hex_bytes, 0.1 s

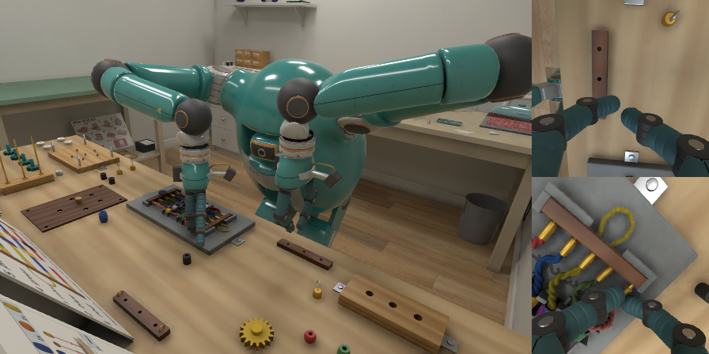R -132 405 619, 1 99 -11, 13 -11 -99, 44, tips 0 -5 143, 12 104 128, -12 8 146. L 67 341 540, 4 100 6, -61 7 -79, 48, tips 0 9 145, 12 -9 146, -12 -103 128. Base. Camera 434, 2 42 91, 100 -4 0

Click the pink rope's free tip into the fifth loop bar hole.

800800800800800800ADD80081F7E98008008008007C67EB8008008008008008009DB800800800800800800800800800800800800
